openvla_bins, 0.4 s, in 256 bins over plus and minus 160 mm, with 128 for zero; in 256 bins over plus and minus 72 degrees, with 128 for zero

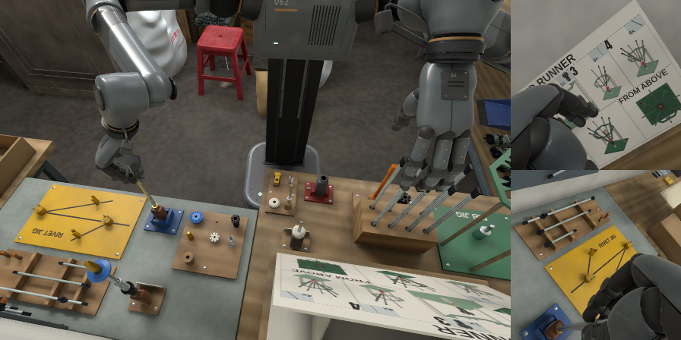R -279 14 650, 28 54 80, -95 27 16, 0, tips 17 37 122, 24 55 124, 6 53 123, -14 42 57. L 239 -29 444, 1 58 82, 8 -81 57, 96, tips 17 13 122, 29 -106 123, 6 -107 125, -18 -107 121. Base. Camera 778, -1 -58 -82

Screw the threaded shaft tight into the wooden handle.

128 127 129 130 174 193 0 128 128 128 128 128 128 128 128 128 128 128 128 128 128 128 128 128 128 255 128 128 128 128 128 128 128 128 128 128 128 128 128 128 128
